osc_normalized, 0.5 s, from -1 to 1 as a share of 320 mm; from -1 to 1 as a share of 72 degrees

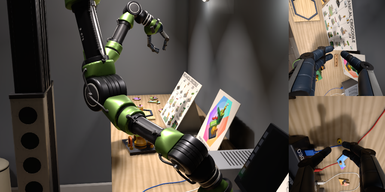R 421 -577 76, 0 0 -100, -100 -2 0, 26, tips 0 -22 146, 12 21 146, -12 21 146. L 423 459 444, 33 23 -91, 93 -26 27, 18, tips 0 18 145, 12 -17 146, -12 -17 147. Base. Camera 165 -1448 650, 9 97 -23, 100 -9 -1

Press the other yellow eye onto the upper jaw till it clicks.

[-0.006, 0.001, -0.033, 0.001, 0.000, -0.007, 0.58, 0.000, 0.000, 0.000, 0.000, 0.000, 0.000, 0.000, 0.000, 0.000, -0.001, 0.000, 0.000, 0.000, 0.000, 0.000, 0.72, 0.000, 0.000, 0.000, 0.000, 0.000, 0.000, 0.000, 0.000, 0.000, 0.000, 0.000, 0.000]
